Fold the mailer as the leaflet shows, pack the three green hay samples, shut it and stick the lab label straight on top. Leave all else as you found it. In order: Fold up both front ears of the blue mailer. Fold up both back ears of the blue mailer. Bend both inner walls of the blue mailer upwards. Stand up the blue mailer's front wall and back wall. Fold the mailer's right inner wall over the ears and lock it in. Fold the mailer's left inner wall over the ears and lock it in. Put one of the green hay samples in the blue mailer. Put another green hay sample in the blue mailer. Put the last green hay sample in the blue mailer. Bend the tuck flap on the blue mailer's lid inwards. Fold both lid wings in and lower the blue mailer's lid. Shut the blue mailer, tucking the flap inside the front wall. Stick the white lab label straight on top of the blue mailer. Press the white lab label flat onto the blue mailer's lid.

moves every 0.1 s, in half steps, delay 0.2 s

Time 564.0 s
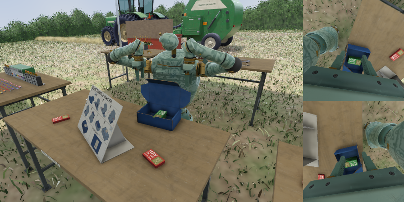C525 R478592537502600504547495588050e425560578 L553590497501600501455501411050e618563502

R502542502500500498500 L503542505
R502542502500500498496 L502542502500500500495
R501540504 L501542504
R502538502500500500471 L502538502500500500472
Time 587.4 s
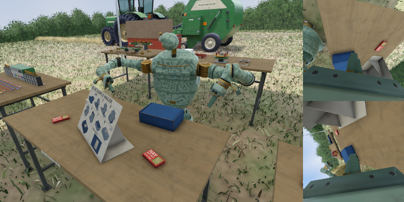C525 R421618551550553431469585543000e419584656 L575609461453588493441462429000e648589513

hold
hold
R502500500
L499498504
L499498504
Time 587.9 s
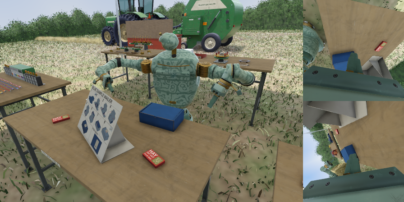C525 R421618551551553432469585543000e418584656 L575610461453588493441462429000e648589513

hold
hold
R502500500 B500499500
B499495501
B497488504
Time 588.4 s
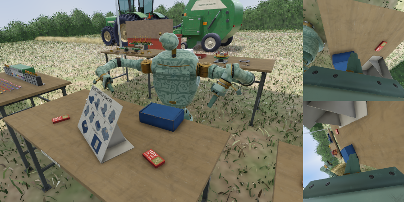C525 R421618551551553432469585543000e418584656 L575609462453588493441462429000e648589513

R499500504498500500500 B496480506
B495472508
B493466509
B492460511
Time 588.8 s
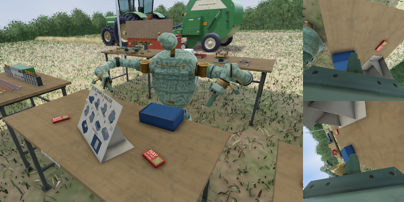C525 R419618552551553432468585542000e414584658 L573610464453588492442462428000e645589516

R500498502 B491455513
B490450515
B490448515
B490446515
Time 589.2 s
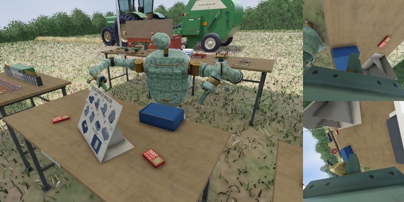C525 R408618556553553434467585541000e399584662 L565610473453588491444462426000e634589529

B489444516
B489444516
B489446515
B490448514
